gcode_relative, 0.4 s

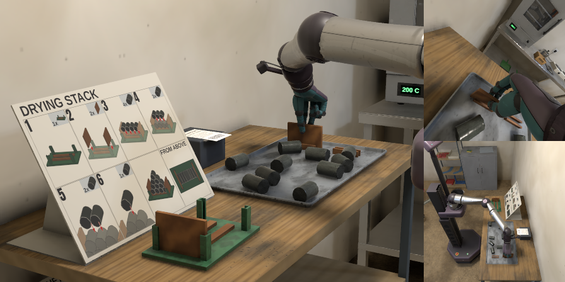R 612 -477 63, 0 1 -100, 0 -100 -1, 3, tips 15 37 124, 24 55 125, 6 55 125, -10 40 62, -21 39 56. Base. Camera -154 1231 502, 51 -82 -25, -85 -53 -1

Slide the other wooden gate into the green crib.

G91 G1 X-3.2 Y20.4 Z52.8 A-0.4 B0.5 C0.2 S0.0
M100 (ring) 0.1 -0.1 -2.8
M100 (little) -0.6 0.3 -2.2
